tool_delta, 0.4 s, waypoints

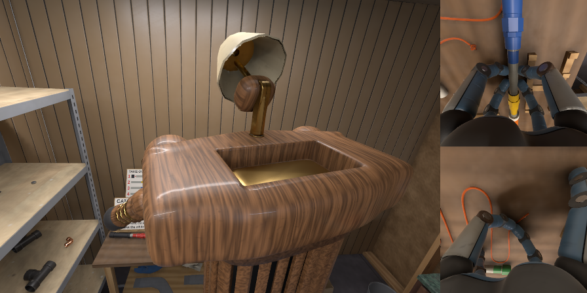R 63 1124 1205, 0 100 0, 78 0 -63, 0, tips 0 -8 165, 132 0 168, 0 7 165, -133 1 167. L -199 1103 1032, 0 100 0, 70 0 -71, 29, tips 0 24 179, 24 -1 178, 1 -24 178, -25 0 178. Base. Camera 1127, 2 39 92, 100 -5 0

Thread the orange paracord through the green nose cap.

R500500491t500506495i491500506m500491494r509499505 L500500499500500500485t501490495i488508495m493511494r513494493 B500500500
